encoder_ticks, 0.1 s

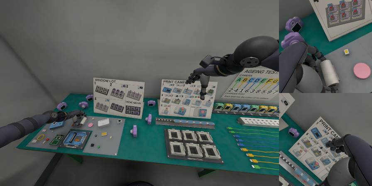R joints -4 119 20 126 95 -58 50, 450 -307 387, 0 0 -100, 100 0 0, 96, tips 15 -12 123, 21 106 124, 4 106 125, -13 107 122, -28 104 102. L joints 68 60 -99 72 112 -24 -13, 593 384 24, -4 -22 -97, -98 20 0, 41, tips 15 -8 125, 15 -85 126, 6 -43 74, -10 -40 66, -21 -39 60. Torso joints 740. Base. Camera 134 -9 657, 76 -8 -65, -11 -99 0
2006,3400,2273,3482,3124,1388,2614,96,15,-12,123,21,106,124,4,106,125,-13,107,122,-28,104,102,2822,2735,923,2864,3325,1774,1896,41,15,-8,125,15,-85,126,6,-43,74,-10,-40,66,-21,-39,60,740,0,0,2048

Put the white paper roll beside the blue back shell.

2006,3400,2273,3482,3124,1388,2614,96,15,-12,123,21,106,124,4,106,125,-13,107,122,-28,104,102,2822,2735,923,2864,3325,1774,1897,36,15,-11,125,15,-81,126,7,-43,74,-10,-40,66,-21,-39,60,740,0,0,2048
